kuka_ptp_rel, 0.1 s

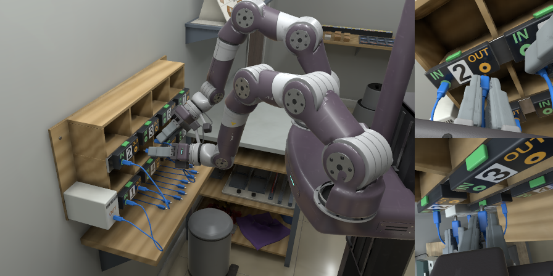R joints 19 25 38 101 -59 -42 73, 526 -216 306, 69 37 -63, -20 -73 -65, 12. L joints -48 56 30 80 40 -73 133, 541 -142 300, 98 -17 -11, -20 -77 -61, 12. Torso joints 953. Base. Camera 325 837 902, 4 -87 -48, -100 -7 3

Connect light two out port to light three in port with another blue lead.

R: PTP_REL {A1 -0.03, A2 1.02, A3 -0.82, A4 -1.06, A5 -0.80, A6 0.42, A7 1.10}
R: GRIP(0.5)
L: PTP_REL {A1 0.57, A2 0.75, A3 -0.63, A4 -1.17, A5 -0.37, A6 0.89, A7 -0.58}
L: GRIP(0.0)
